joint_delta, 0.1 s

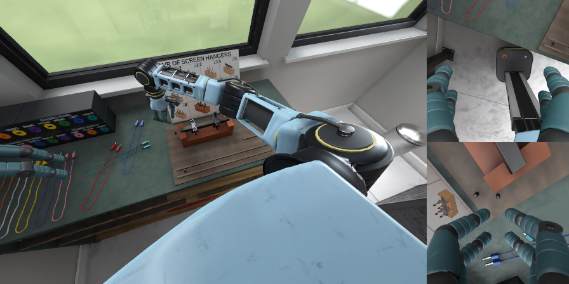R joints 67 16 -62 59 60 -95 -92, 585 -126 131, -1 0 -100, -62 79 1, 18, tips 18 -17 131, 19 17 131, -19 17 131, -19 -17 131. L joints 134 58 -105 121 -59 98 -27, 361 201 379, 0 0 -100, 0 -100 0, 112, tips 19 66 131, 19 -66 131, -19 -66 131, -19 66 131. Torso joints 746. Base. Head -36 58. Camera 110 -39 631, 42 -31 -85, -59 -81 0

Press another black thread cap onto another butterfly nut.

R467470480439477571450500t501501500i500500500m500500500r500500500 L500501500500500500500500 B500500500
